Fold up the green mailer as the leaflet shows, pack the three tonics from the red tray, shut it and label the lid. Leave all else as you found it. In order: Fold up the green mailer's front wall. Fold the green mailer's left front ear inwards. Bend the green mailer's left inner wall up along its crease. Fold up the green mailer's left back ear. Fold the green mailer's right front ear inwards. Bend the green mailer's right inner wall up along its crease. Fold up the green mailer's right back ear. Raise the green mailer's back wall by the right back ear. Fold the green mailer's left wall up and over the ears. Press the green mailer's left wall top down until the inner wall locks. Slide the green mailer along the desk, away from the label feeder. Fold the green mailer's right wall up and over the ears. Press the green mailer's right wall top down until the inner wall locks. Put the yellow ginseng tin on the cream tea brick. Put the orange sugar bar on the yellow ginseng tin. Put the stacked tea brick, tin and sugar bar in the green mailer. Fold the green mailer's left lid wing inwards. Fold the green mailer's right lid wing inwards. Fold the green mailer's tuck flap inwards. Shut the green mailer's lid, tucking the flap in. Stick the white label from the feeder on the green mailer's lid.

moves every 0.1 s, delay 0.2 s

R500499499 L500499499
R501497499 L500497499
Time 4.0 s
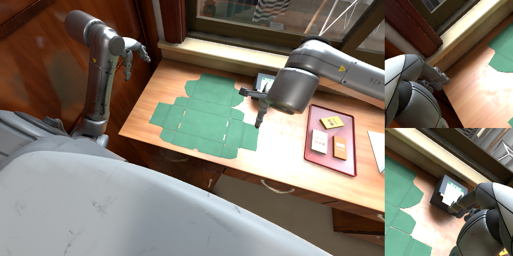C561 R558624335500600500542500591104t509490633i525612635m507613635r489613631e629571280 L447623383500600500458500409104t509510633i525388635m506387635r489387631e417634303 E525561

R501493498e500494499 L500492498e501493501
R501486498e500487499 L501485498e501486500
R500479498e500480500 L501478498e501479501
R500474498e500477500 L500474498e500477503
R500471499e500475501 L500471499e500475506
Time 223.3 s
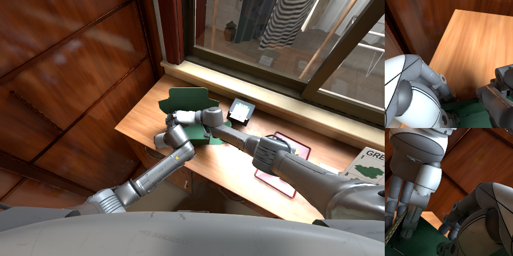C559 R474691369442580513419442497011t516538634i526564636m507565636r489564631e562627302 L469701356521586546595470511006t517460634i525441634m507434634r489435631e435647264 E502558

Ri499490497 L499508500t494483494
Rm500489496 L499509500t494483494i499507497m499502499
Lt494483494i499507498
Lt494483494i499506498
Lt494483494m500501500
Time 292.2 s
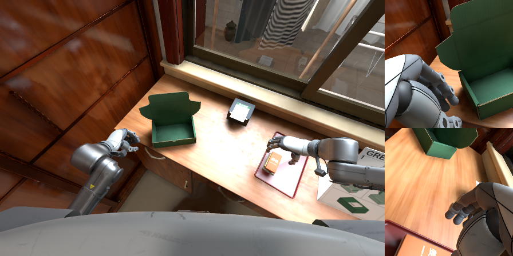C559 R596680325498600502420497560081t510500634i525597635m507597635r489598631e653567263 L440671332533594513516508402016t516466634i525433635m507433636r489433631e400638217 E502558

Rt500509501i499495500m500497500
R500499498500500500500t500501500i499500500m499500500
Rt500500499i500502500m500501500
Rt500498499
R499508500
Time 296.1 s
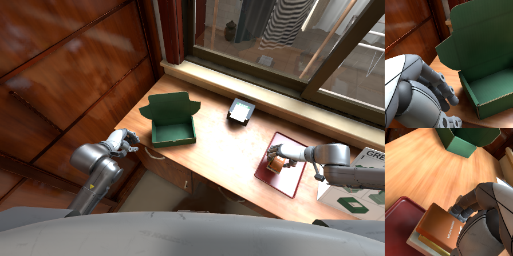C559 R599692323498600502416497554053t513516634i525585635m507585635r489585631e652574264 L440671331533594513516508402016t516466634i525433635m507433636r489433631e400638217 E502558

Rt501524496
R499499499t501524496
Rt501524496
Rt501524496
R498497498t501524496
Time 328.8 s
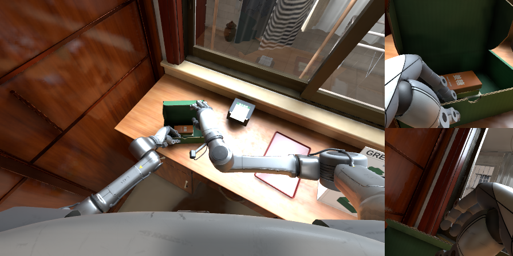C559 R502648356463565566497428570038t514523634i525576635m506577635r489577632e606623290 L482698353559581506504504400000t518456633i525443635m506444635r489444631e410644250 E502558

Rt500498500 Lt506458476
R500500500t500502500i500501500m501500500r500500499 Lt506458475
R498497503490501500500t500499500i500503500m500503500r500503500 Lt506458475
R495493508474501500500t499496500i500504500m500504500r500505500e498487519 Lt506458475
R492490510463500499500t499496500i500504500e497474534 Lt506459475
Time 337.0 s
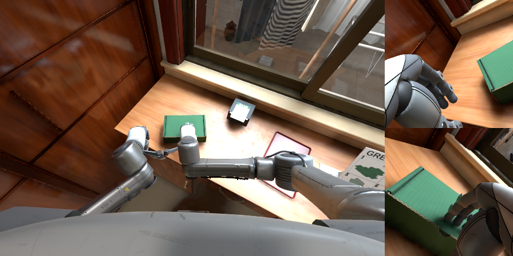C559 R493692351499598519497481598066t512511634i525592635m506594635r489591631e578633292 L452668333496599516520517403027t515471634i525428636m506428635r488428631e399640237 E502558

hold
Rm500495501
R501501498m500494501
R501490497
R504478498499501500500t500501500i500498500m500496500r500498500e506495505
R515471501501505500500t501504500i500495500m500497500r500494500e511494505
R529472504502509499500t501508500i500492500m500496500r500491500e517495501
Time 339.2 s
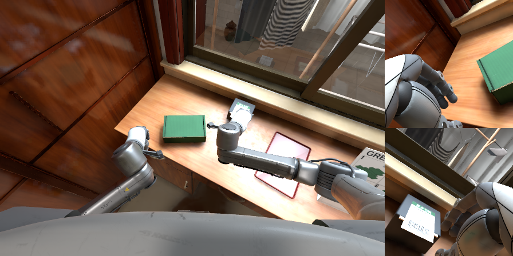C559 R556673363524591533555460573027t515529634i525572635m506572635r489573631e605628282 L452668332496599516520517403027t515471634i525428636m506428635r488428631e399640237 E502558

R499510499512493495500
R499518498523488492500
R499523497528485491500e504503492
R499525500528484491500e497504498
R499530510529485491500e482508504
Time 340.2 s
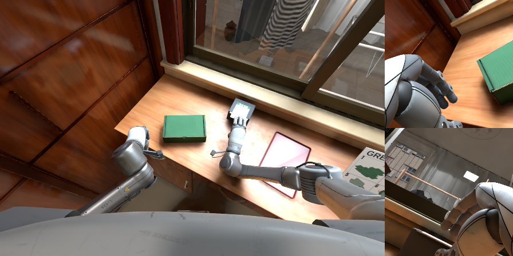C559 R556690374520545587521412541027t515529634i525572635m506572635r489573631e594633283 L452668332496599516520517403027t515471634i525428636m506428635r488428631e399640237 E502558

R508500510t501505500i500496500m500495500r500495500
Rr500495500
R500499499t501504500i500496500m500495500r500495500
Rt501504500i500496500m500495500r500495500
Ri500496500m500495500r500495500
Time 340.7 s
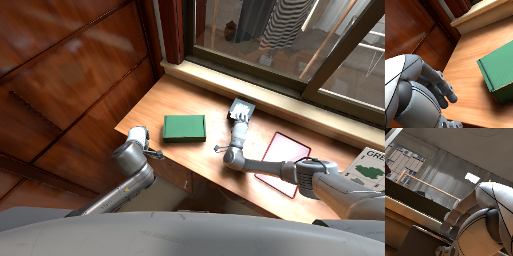C559 R559690380519546587521412542018t516534634i525568635m506567635r489568631e593632285 L452668332496599516520517403027t515471634i525428636m506428635r488428631e399640237 E502558

Rt501503500i500496500m500495500r500495500
Rt501503500i500496500m500495500r500494500
Rt501503500i500496500m500495500r500494500
Rt501503500i500495500m500499500r500494500
Rt501503500i500495500r500500499
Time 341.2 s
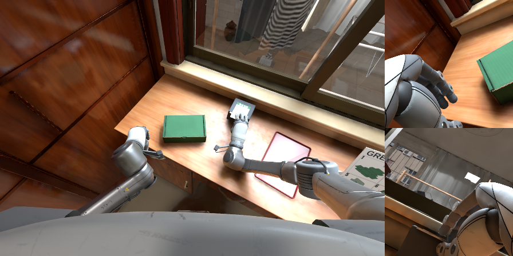C559 R559690380519546587521412542007t517538634i525562635m506561636r489560632e593632285 L452668332496599516520517403027t515471634i525428636m506428635r488428631e399640237 E502558

Rt501503500i500495500
Rt501504500i500495500
Ri500499500
R500499500t501505500i500500499
Rt500502499i499496499m500499499
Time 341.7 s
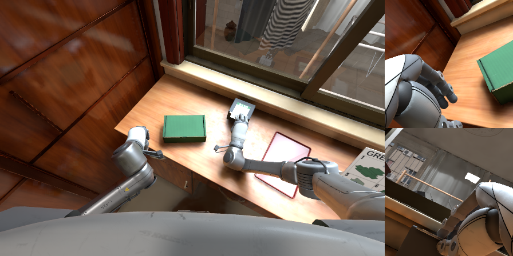C559 R559690380519546587521412542003t517541635i525558636m506561636r489561631e593632286 L452668333496599516520517403027t515471634i525428636m506428635r488428631e399640237 E502558

Rt501509497i499492498m500496499r500499500
Rt501516494i497487496m500494498r500498499
Rt502521492i497487495m500494498r500498499
Rt502521492r500498499
R500501500500500500500t502519492i498487494m499495497
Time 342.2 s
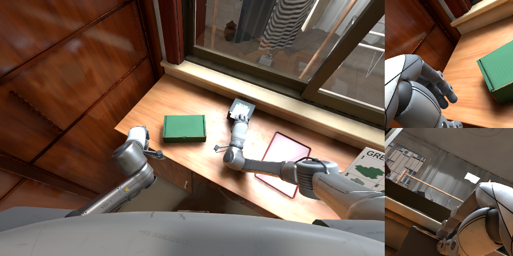C559 R559690380519546587521412542000t517543634i525557636m507560636r489560631e593632286 L452668333496599516520517403027t515471634i525428636m506428635r488428631e399640237 E502558

R500501500t501518493
Rt501517493m499494497
R500498500t501517493
R499490499t501517493
R498480497t501517493m500495498
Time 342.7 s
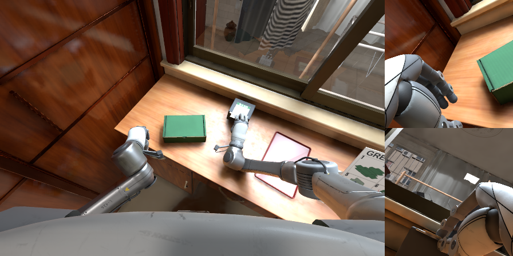C559 R559689380519545587521411541000t518544634i526556636m506559635r489559630e593632286 L452668333496599516520517403027t515471634i525428636m506428635r488428631e399640237 E502558

R495471492t501517493
R493465487t501516494
R492463484t500515494i496488495e521489500
R493466485t500515494e517490501
R496479491t500515494m500495497
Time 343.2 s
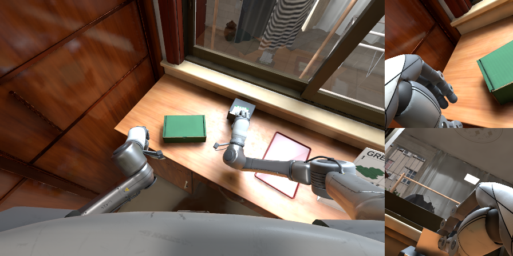C559 R556675376519546587521412542000t518545633i526555635m506559635r489558630e603627285 L452668332496599516520517403027t515471634i525428636m506428635r488428631e399640237 E502558

Rt500515494
Rt500515494
R500499499t500515494
R498497498501500500500t500515494 L501499501499502500500t500502500i500498500m500498500r500498500
R491490495501498500500t500515494 L504501509499511501500t499505500i500494500m500495500r500494500
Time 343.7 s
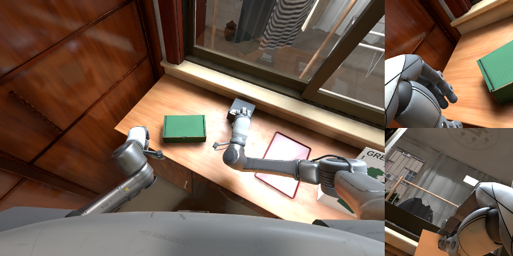C559 R555670373519546587521412542000t518545633i525556636m507559635r489558630e606625285 L452668332496599516520517403027t515471634i525428636m506428635r488428631e399640237 E502558

R483483493501496501500t500515494 L506502519498521501500
R478481493501495501500t500515494 L507503524498526501500e467478536
R474484493501495501500t500515494 L507503525498528501500
R468490493502493502500t500515494 L507503524498528501500
R464495492502492503500t499515494e486503508 L508502523497527501500
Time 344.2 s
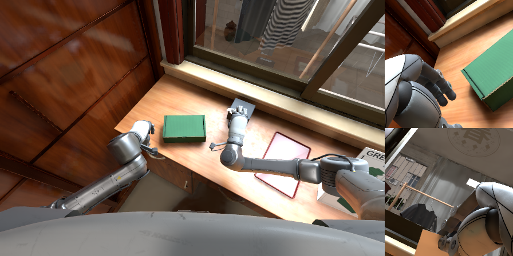C559 R547663371513545588520411542000t518545633i525556636m507559635r489558630e606625286 L455670342499599514485513402037t514476634i525422636m506423635r488422631e387632250 E502558

R462497492502491503500t499515494e484503510 L508502523497527501500
R461497493502491502500t499515494e483504509 L508501524498527500500
R461497493502491502500t499515494e482504508 L508501525498527500500
R461497493502491502500t499515494e482504507 L509501524497527500500
R462498493502491502500t499515494e482503507 L509502524497527501500
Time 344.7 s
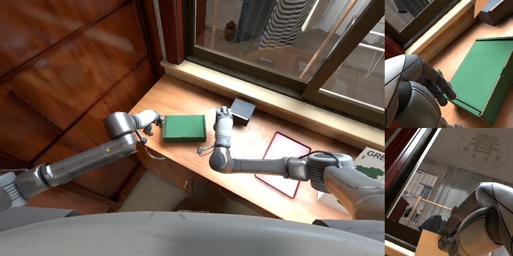C559 R524661367496542591517411542000t518545633i525556636m507559635r489558630e598627289 L460672355502600508437507423037t514476634i525422636m506423635r488422631e377616273 E502558

R462497492502491503500t499515494e481503508 L509502524497527501500
R462497493501491503500t499515494 L508501525497527501500
R462497493501491502500t499515494 L508501525497527501500
R462497493502491502500t499515494 L508501525498527501500
R466497493502492502500t498515494 L508500523498524501500
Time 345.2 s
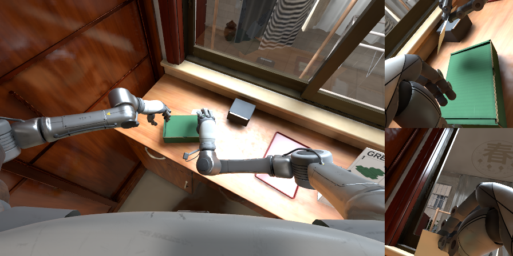C559 R505660364482539590514410542000t518545633i525556636m507559635r489558630e588629292 L464675366502600502410503457037t514476634i525422636m506423635r488422631e379593301 E502558

R479498495501495502500t498515494 L506498514499515500500
R494499497500498501500t498515494e496497505 L504497503
Rt498515494e500496505
Rt498515494
Rt498515494
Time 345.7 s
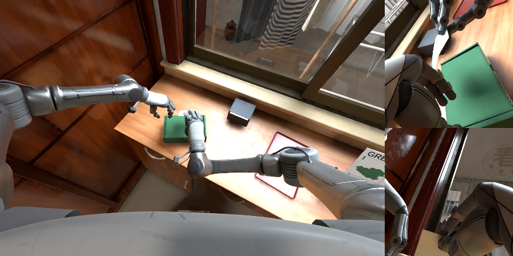C559 R495659362475537589513410541000t518545633i525556636m507559635r489558630e582629294 L466675372502600501402502479037t514476634i525422636m506423635r488422631e386585312 E502558

R501499500t498515494
Rt498515494
R501498499t498514494
Rt498514494
Rt498514494
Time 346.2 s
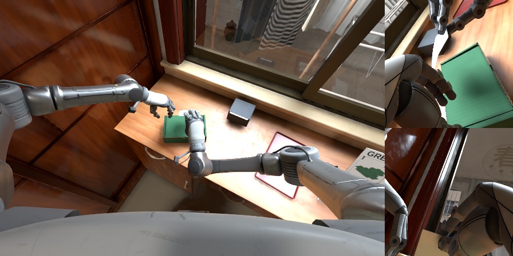C559 R495659362475537589513410541000t518545633i525556636m507559635r489558630e583629294 L466675372502600500402502479037t514476634i525422636m506423635r488422631e386585312 E502558

Rt498515494m500496498
Rt497515494
Rt497515494
R502505505500499500500t497515494 L503500499
R503515513499497500500t497514494 L506500499
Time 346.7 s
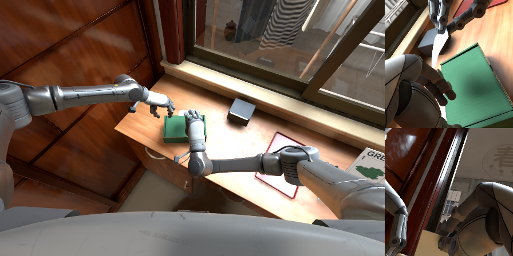C559 R495659362475537589513410541000t518545633i525555635m507559635r489558630e583629294 L466675372502600500402502479037t514476634i525422636m506423635r488422631e386585312 E502558

R503522518499496500500t497514494 L508501499
R503524518499496500500t497514494 L509501499
R503521508t497515494 L508501499500499500500
R502516493t497515494 L508501499
R501514482t497515494 L508501498
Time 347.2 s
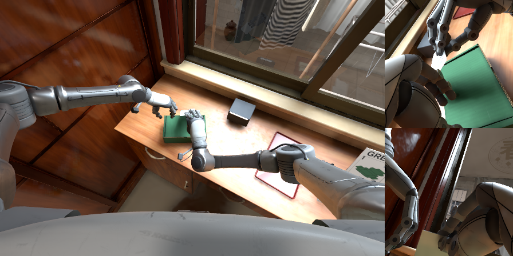C559 R496670369470538588511410543000t518545633i525555635m507559635r489558630e579629295 L469676372502600500402502478037t514476634i525422636m506423635r488422631e388587313 E502558

R501514481t497514494 L508501498
R501516483t497514495 L508501499
R501518485t497514495 L508502500500499501500
R501518487t497514495 L508502500
R501518489t496515494 L508501499
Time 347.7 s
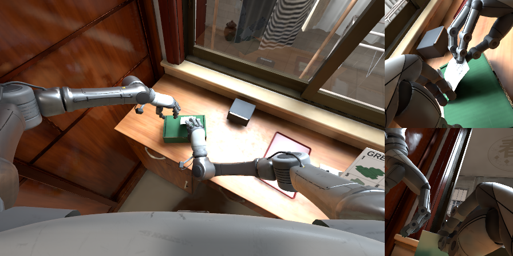C559 R496678361470538587511410543000t518545633i525555635m507559635r489558630e577633290 L472677373502600500403502477037t514476634i525422636m506423635r488422631e390588315 E502558

R501517491t496515494 L509501498
R500516492t496514494 L508501498
R501511495t496514494 L506501499
Rt496514494 L503500499500499500500
R501500500500500500500t496514494 L500499499500500500500
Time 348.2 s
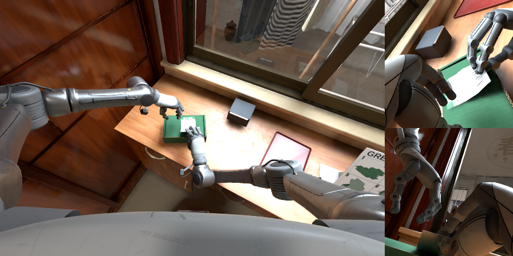C559 R496686358470538588511410542000t518545633i525555635m507559635r489558630e572637286 L476678373501600500403501477037t514476634i525422636m506423635r488422631e393590316 E502558

Rt496514494
Rt496514494
Rt496514494
Rt496514495
R501498500t496514495
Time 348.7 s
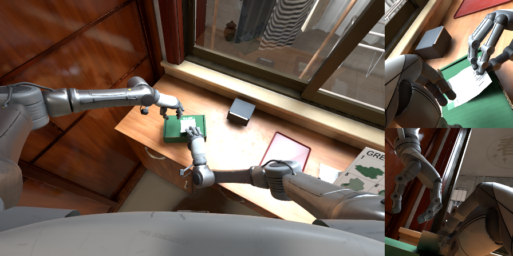C559 R496686358470538588511410542000t518545633i525555635m507559635r489558630e572637287 L476678374501600500403501477037t514476634i525422636m506423635r488422631e393590317 E502558

R500494499t496514495
R500491498t496514494
R500490497t496514494
Rt495514494
Rt495514494
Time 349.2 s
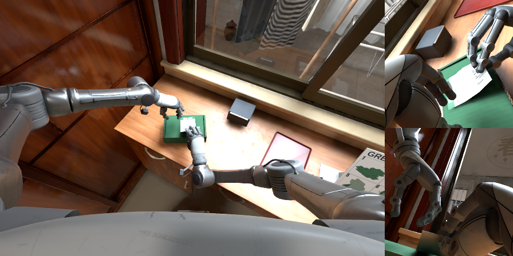C559 R496683357470538588511410543000t518545633i525555635m507559635r489558630e574636286 L476678373501600500403501477037t514476634i525422636m506423635r488422631e393590315 E502558

Rt495514494
Ri498490495
R501499500499500500500t495514495i498489495
R501499501495500500500t495514495
R501500502492500500500t495514495i497490496
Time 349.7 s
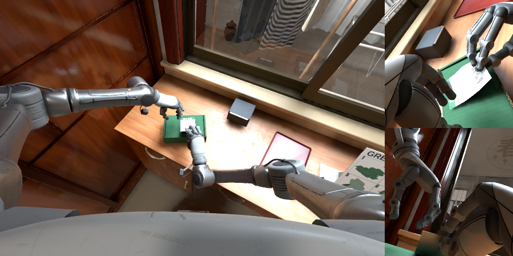C559 R496683357470538587511410543000t518545633i526555635m507559635r489558630e575636286 L476678373501600500403501477037t514476634i525422636m506423635r488422631e393590315 E502558

R501501502491499500500t495514495m499495498
R501503502492499500500t495514495
R501507500494500500500t495514495
R500508499t495514495
R500505498498500500500t495514495
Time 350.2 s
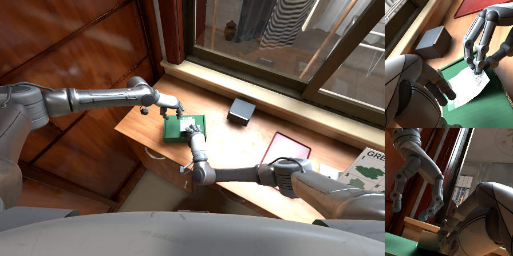C559 R496686358470550581510417555000t518545633i526555635m506559635r489558630e578635287 L476678373501600500403501477037t514476634i525422636m506423635r488422631e393590315 E502558

Rt495514494i497489495
R501500499t495514494
Rt495514494
Rt495514495r500499500
Rt494514495
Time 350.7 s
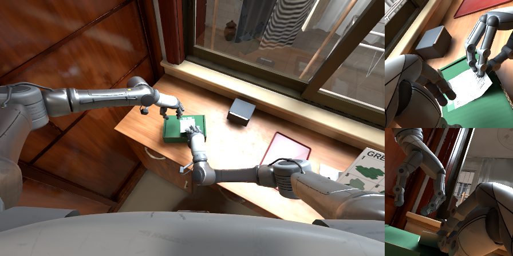C559 R496687358470552580510418557000t518545633i526555635m506559635r489559630e578635286 L476678373501600500403501477037t514476634i525422636m506423635r488422631e393590316 E502558

R500499499500501500500t494514495 L506501501
R500499499500503500500t494514495r500498499 L513505504
R500499499500505500500t494514494 L519508506
R500499499501505500500t494514494 L521508507501499500500
R500499499501505500500t494514494i497490496 L522508507
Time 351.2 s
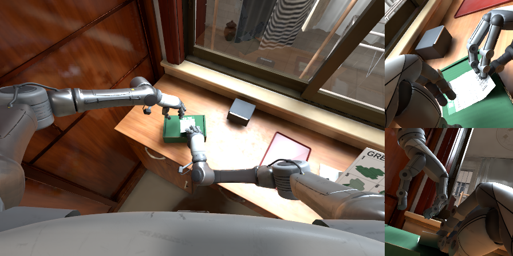C559 R496687358473552581512418556000t518545634i526555635m506559635r489559631e577636285 L480680375501600500403501477037t514476634i525422636m506423635r488422631e397592317 E502558

R500499499500505500500t494514494 L521508507
R500500499500504500500t494514494 L515505505
Rt494514494 L507501501
Rt494514494
Rt494514495r500497499 L500500499
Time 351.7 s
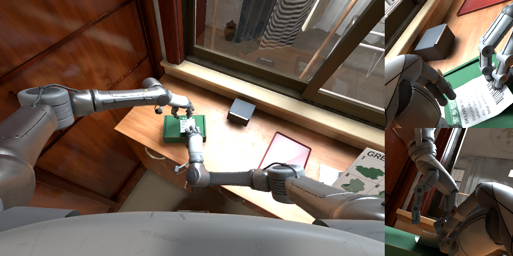C559 R496687358478551583516418555000t518544633i526554635m506559635r489559631e573638283 L488684378501600500403501476037t514476634i525422636m506423635r488422631e405596320 E502558

Rt494514495
R501499499t494514495 L501499499
R500499499t494514494 L500500498
R498499499t494514494 L499502498500500501500
R497499500t494515494i497491496r500496498 L499504498499500502500
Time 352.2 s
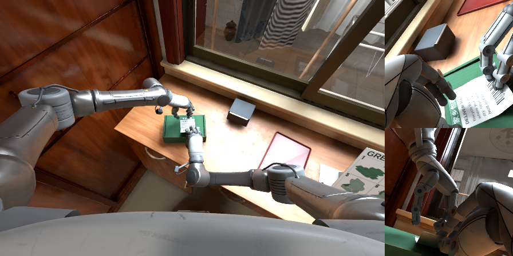C559 R496687358478551583516418555000t518544633i526554635m506559635r489559631e573638283 L488684378501600501403501476037t514476634i525422636m506423635r488422631e405596320 E502558

R497499500t494514495 L499504499499500503500
R498499499t494515495 L499506499
R498500499t494515495r500498499 L500509498
R499500499t494515494 L500512498
Rt494514494 L500512499
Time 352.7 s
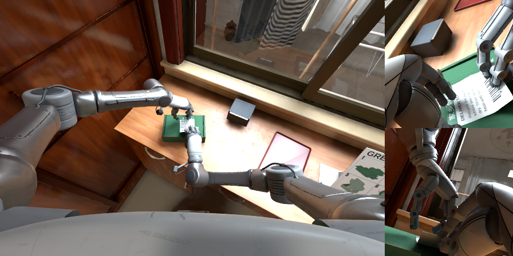C559 R495687358478551583516418555000t518544633i526554635m506559635r488558630e572638283 L487688378498600499403498476037t514476634i525422636m506423635r488422631e407597320 E502558

Rt494514494 L500509499
Rt494514494 Lm500498501
Rt494515494 L499501499
Rt494515494 L498490498m500497501
Rt494515494 L500486490i500498500m500497501
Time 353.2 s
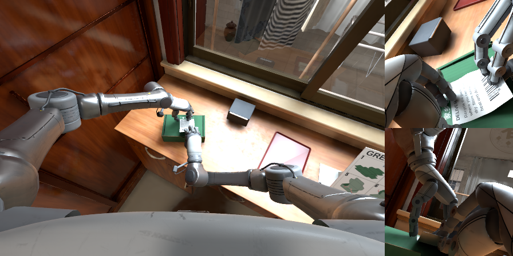C559 R494687359478551583516418555000t518544633i526554635m506559635r488557630e572638284 L488690379499600500403499476036t514476634i525423635m506424635r488422631e408599320 E502558

Rt494515494 L501489477i500499500m500499500e485494496
Rt494515495 L501500475i501500500m500501500
Rt494515495 L500508486i500501500m500501500
Rt494515494 L501513496
Rt494515494 L501515499
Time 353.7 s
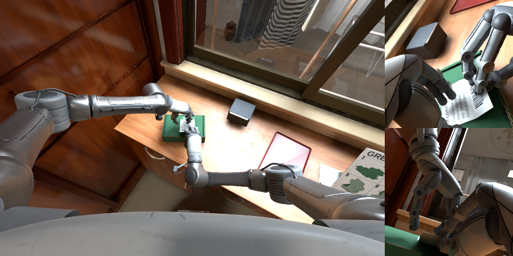C559 R495687358478551583516418555000t518544634i526554635m506559635r488557630e572638284 L488688371498600500403498476038t514476634i525422636m506422635r488422631e403598318 E502558

Rt494515494 L500512500
Rt494516494r501497498 Li500497501
Rt494516494 Li500495501
Rt494516494
Rt494516494r500497499 Li500494502m500498502
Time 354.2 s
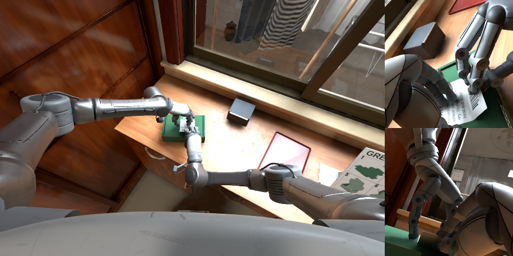C559 R494688359478551583516418555000t517544634i526554635m506558635r489559630e572638284 L488690372500600500403500477035t514476634i525426634m506424634r488422631e405599318 E502558

Rt494516494m500497499 Li499493502
Rt495515494 Lm500497502
R501498499t497507497i499496498m500499499r500498499 Li499492502
R501497499t500499500i500501500m500500499r500500499 Li499491502m501497502
R501496499m500501500r500501500
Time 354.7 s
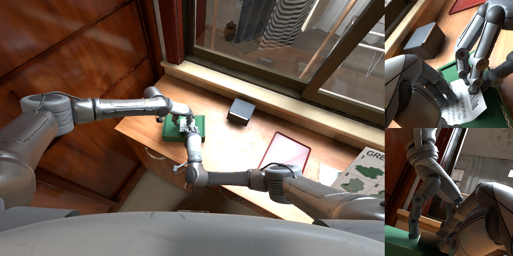C559 R494688359478551583516418555000t517543634i526554635m506558635r489559630e572638284 L488690372500600500403500477035t514476634i525426635m506423634r488422631e404599318 E502558

R501496499 Li500490502m501497503
R501496498t500501499i500502500m500502500r500502500 Li500490502
R501496498t500501499i500502500m500503500r500502500 Li500490502
R500496498t500498499i500506500m500506500r500506500 Li500490502m500496503
R500496498t499494499i500512501m500509501r500510501 Li500490501
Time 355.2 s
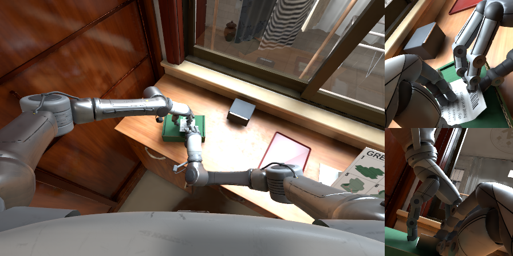C559 R495686359479551583516418555004t516538635i526556635m506560634r489561630e573638284 L488690372501600500403501477036t514476634i524424635m507423635r488422631e404599318 E502558

R500496498t499492499i500512501m500509501r500510501 Li500489501
Rt499494498 Li501489501
Rt500497498i499504500r500502501 Lm499496502
Rr500499500 L499510498499499503500m499495503
hold
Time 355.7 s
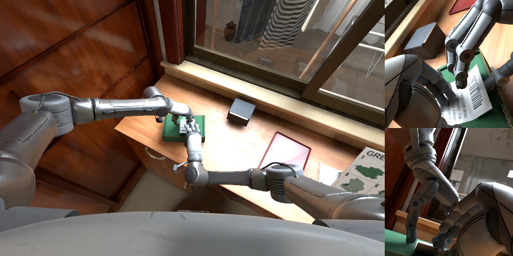C559 R495686359479551583516418554027t515527634i525569636m506570635r489572631e573638284 L488690372501600500403501477037t514476634i524422636m507423635r488422631e404599318 E502558

Rt500503500
Li501492501m499495503
R501498496t501504500
R501496493t501504500 Li501493501m499494503
R501496489 Li502493501
